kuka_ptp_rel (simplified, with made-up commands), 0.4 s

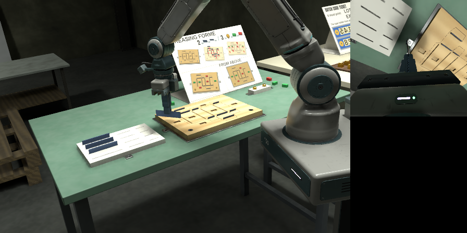R joints 14 27 -22 110 14 45 -11, 459 -250 87, 1 -1 -100, -55 -83 0, 1. Torso joints 519. Base. Camera 554 857 517, -10 -92 -38, -98 15 -10

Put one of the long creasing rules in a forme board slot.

PTP_REL {A1 4.60, A2 -2.20, A3 -5.10, A4 6.52, A5 2.57, A6 -3.11, A7 5.06}
GRIP(0.0)
